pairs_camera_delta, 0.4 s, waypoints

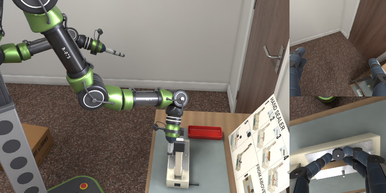R 116 228 1233, 5 80 60, 27 -59 76, 22, tips 0 -20 144, 12 19 146, -12 19 146. L -173 -235 1510, 54 7 84, 77 36 -52, 126, tips 0 75 145, 12 -74 147, -12 -74 147. Base. Camera 1010, -3 -80 -60

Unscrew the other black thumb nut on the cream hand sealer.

R: position x=-1 y=-1 z=-1 rotation rx=+0.1 ry=+13.7 rz=+11.5 grip=-1 thumb thumb_x=+0 thumb_y=+0 thumb_z=+0 index index_x=+0 index_y=-1 index_z=+0 middle middle_x=+0 middle_y=+0 middle_z=+0 | L: position x=+0 y=+0 z=+0 rotation rx=+0.1 ry=+0.0 rz=-0.1 index index_x=+0 index_y=+0 index_z=+0 | base forward=+0 left=+0 turn_left=+0.0
